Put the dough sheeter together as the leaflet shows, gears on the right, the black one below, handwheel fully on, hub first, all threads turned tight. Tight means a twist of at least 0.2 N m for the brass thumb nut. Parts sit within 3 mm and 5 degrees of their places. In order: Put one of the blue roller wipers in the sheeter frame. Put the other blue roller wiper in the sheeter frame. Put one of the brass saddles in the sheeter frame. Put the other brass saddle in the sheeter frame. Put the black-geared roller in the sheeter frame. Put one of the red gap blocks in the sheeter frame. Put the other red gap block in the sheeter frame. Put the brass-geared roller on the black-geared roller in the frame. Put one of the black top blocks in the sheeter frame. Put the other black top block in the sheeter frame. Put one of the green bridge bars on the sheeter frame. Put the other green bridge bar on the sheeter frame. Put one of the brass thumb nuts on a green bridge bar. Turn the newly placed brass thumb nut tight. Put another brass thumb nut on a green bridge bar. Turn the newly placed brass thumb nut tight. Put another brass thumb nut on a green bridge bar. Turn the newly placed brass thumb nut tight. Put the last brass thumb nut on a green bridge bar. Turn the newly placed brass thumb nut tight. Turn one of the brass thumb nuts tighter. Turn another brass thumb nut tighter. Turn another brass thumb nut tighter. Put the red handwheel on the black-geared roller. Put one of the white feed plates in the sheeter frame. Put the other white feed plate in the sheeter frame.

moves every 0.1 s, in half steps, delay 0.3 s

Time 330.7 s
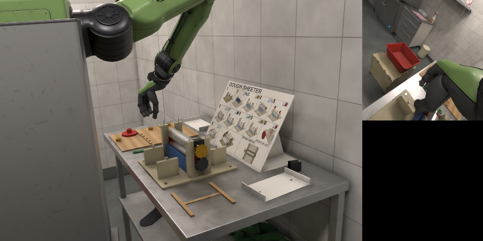C516 R467576542500600502427499568034t515522624i521571625m504571625r487572621e521471498

R593534525487510507500
R598530518489510506500
R599526512491512506500
R598526502491512506500
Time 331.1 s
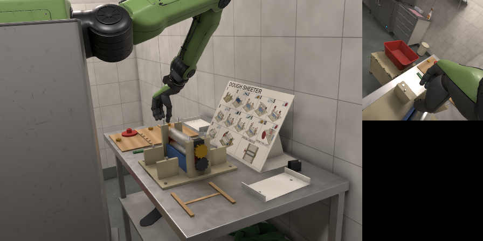C516 R481583548496600495431500572039t515520624i521574626m504574625r487574621e526479495

R598524491493512506500
R598524481495512507500
R597522473498512509500
R595518467498512509500
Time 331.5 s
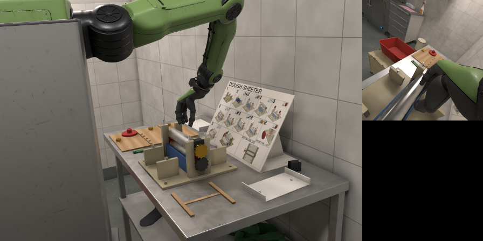C516 R505589549488599488438502578039t515520624i521574626m504574625r487574621e533489489

R593514464497510507500
R591512458497508507500
R588510453499508506500
R585508447499508506500
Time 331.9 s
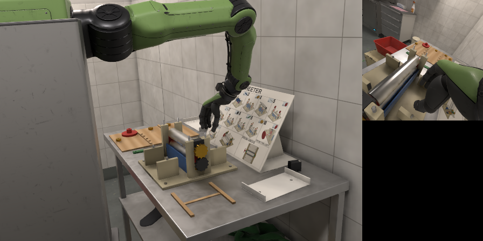C516 R524593543481597487444500583039t515520624i521574626m504574625r487574621e538496481

R582508442501508504500
R579506438501508504500
R576502437500508502500
R576500435502508500500
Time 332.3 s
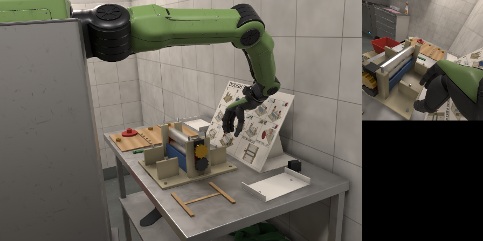C516 R545595531475596489451497587039t515520624i521574626m504574625r487574621e542505470

R576496435504510499500
R576492437503512497500
R581486448504514491500
R583480466507518484500
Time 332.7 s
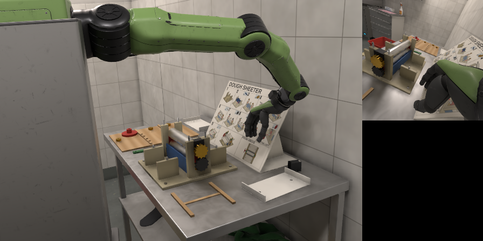C516 R560595518473596492456495590039t515520624i521574626m504574625r487574621e543510464

R583472495508522480500
R578466518508522478500
R565464535506520478500
R550466541506516480500
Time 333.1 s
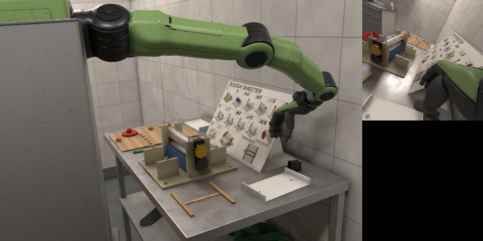C516 R581591506480598500468493594039t515520624i521574626m504574625r487574621e544515458

R534472536505510487500
R521480524504506491500
R511490514503504495500
hold
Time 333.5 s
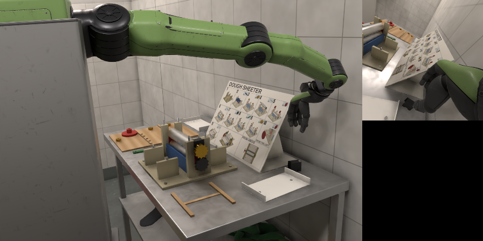C516 R595584514495600507480492598039t515520624i521574626m504574625r487574621e543513461

hold
hold
hold
hold
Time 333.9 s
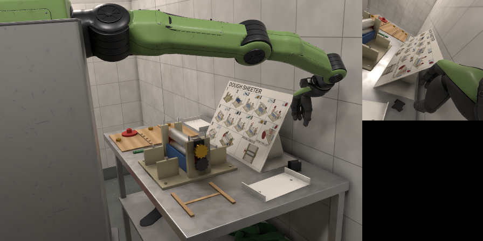C516 R597582516498600509482491598039t515520624i521574626m504574625r487574621e543513462

R502498500
R502496500
hold
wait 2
R498506502
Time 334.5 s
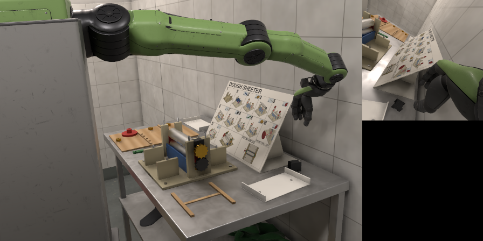C516 R597581515498600509482491598039t515520624i521574626m504574625r487574621e543513462

R500518502e500516500
R500532500e500532502
R500542502e500540500
R501552504e500542498
R500556502e500546498
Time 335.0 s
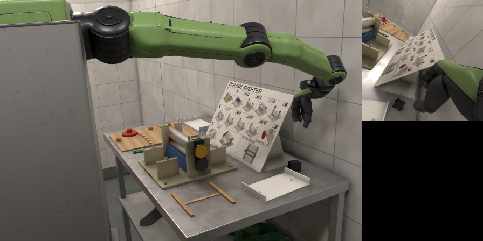C516 R597585515498600509482491598039t515520624i521574626m504574625r487574621e543516462

R500548502e500544500
R500542502e500542500
R500544502e500542500
R500546502e500542500
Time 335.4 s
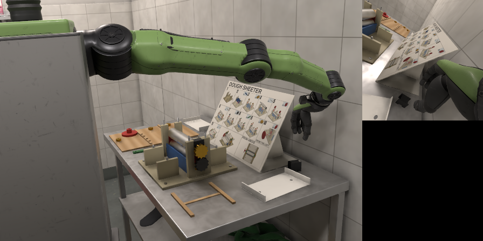C516 R597595515499600509482491598039t515520624i521574626m504574625r487574621e543524461

R502546502e500542500
R502544502e500542500
R500540502e500542502
R501530504e499536504
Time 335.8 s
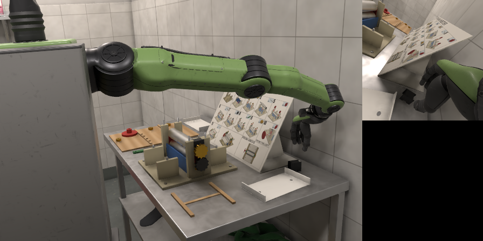C516 R597606515499600509482491598039t515520624i521574626m504574625r487574621e543536461

R501516504
R498504502
hold
hold
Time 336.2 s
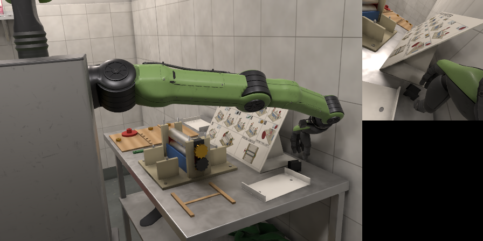C516 R597613516498600509482491598039t515520624i521574626m504574625r487574621e543544462

hold
R499502504
R493504516498500500500
R487504525
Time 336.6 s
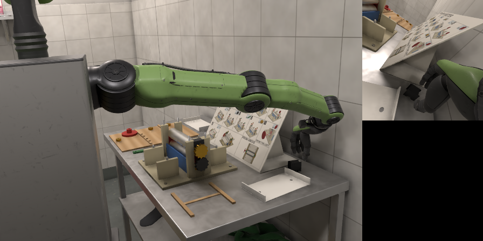C516 R597612515498600509482491598039t515520624i521574626m504574625r487574621e543544462

R487502527
R490502521
R494502511
hold
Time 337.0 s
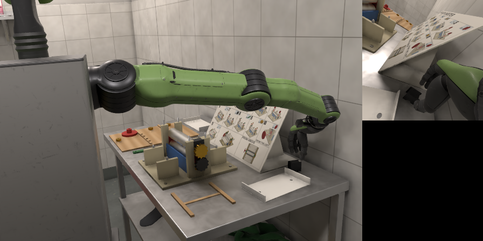C516 R595613520498600508482492598039t515520624i521574626m504574625r487574621e543542463

hold
R500502502
R500512502e500512500
R498528502e500528500
R500538502e500538500
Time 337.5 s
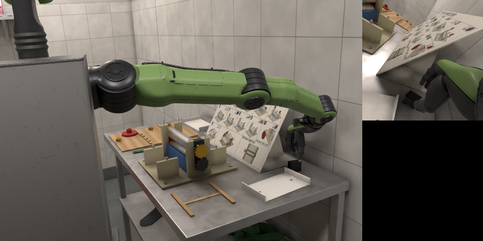C516 R594613521498600508482492598039t515520624i521574626m504574625r487574621e543542463

R500540502e500540500
R500532502e500532500
hold
R498502502
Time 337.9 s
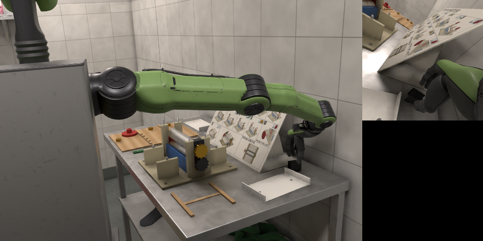C516 R594618521498600508482491598039t515520624i521574626m504574625r487574621e543547463

hold
hold
hold
Rt500504500i500496500m500496500r500497500
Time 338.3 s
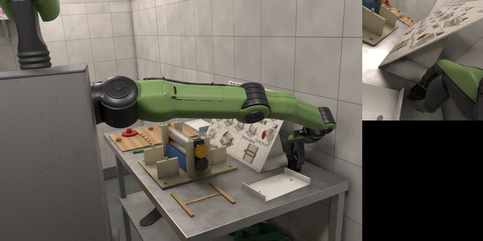C516 R595622521498600508482491598039t515520624i521574626m504574625r487574621e543551463

Rt500512500i500488500m500488500r500489500
Rt500505499i500497499m500499499r500494500
Rt500501500i500498500m500498500r500499500
Rt500500499i500499500m500499500r500496500
Rt501509498i500493499m500495499
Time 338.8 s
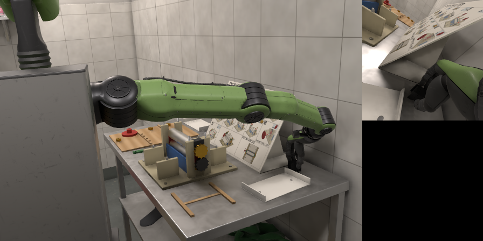C516 R594622521498600508482491598025t515527625i521567626m504567626r487568621e543551463

Rt500501500i500498500m500498500r500498500
Rt500497501m500499500r500497500
Rt500504499i500496499m500498500r500497500
Rt501513497i500492498m500496499r500499500
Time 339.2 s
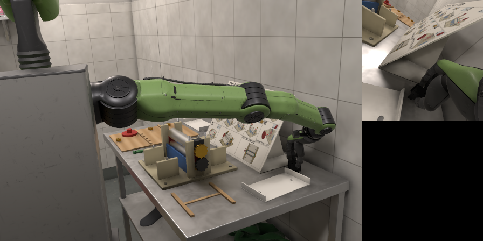C516 R594622521498600508482491598021t515529623i521565625m504566625r487563621e543551463

Rt502519494i499489497m500494498r500498500
hold
Ri499488497m500493498r500497500
Rt501516495
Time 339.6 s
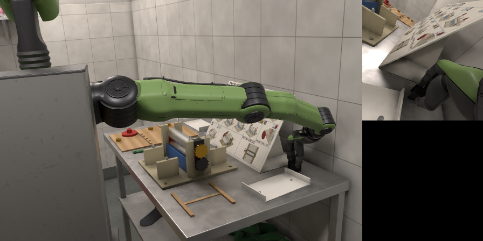C516 R594622521498600508482491598020t515530624i521564625m504565625r487562621e543551463

hold
Ri500488496
R500492502e500492500
R500476502e500476500
R498464500e500464500
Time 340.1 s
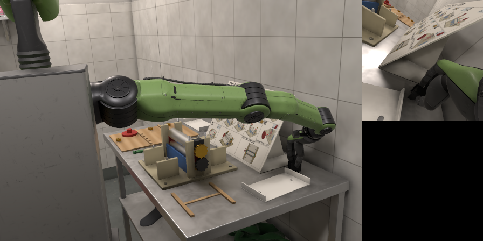C516 R594622521498600508482491598018t515530624i520564626m504564625r487559621e543551463

R498466500e500464498
R498478500e500476498
hold
hold
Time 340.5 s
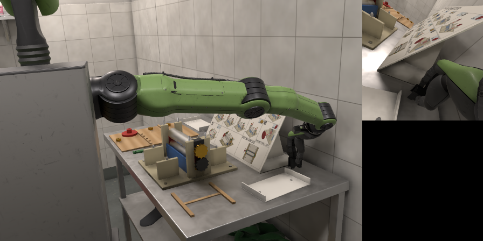C516 R595618521498600508482491598018t515530624i521563625m504564625r487559621e543547464

hold
hold
hold
R504500491
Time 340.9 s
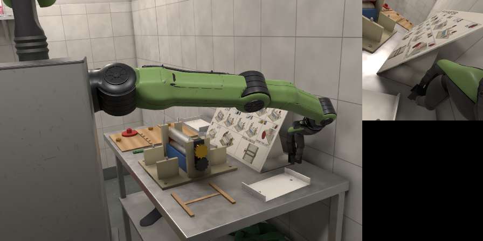C516 R594615521498600508482491598018t515530624i521563625m504564625r487559621e543544463

R510500479
R509502484
hold
hold
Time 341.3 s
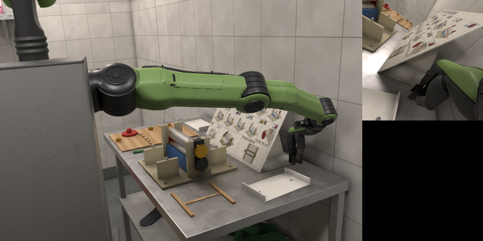C516 R595615519498600508482491598018t515530624i521563625m504564625r487559621e543544463

R498500502
R498498502
R500490502e500490500
R500476500e500476500
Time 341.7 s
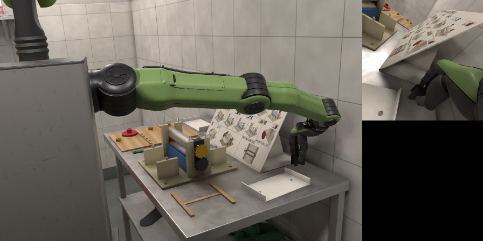C516 R596615518498600508482491598018t515530624i521563625m504564625r487559621e543545462

R498462500e500462500
R498450500e500454502
R498446500t500516495e500454502
R498450502e500454502
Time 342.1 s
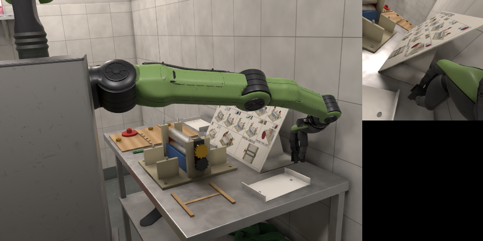C516 R596610518498600508482491598018t515530624i521563625m504564625r487559621e543540463

R498456502e500456500
R498458500e500456500
R498462500e500458498
R498474500e499466496
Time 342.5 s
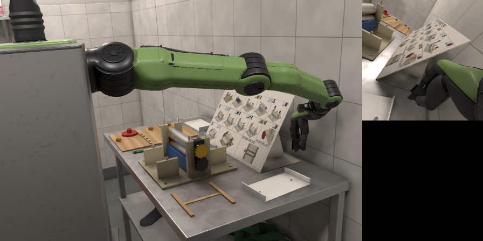C516 R596600518498600508482491598019t514530624i521563625m504564625r487559621e543532463

hold
hold
hold
hold
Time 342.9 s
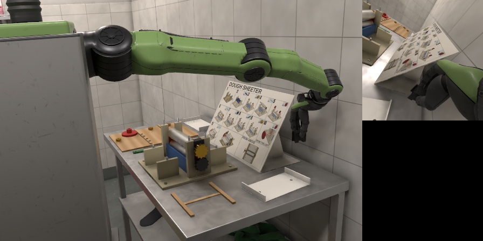C516 R596593517498600508482491598019t514530624i521563625m504564625r487559621e543523462

hold
R485510485497498507500
R470524465495494515500
R454530455492488522500
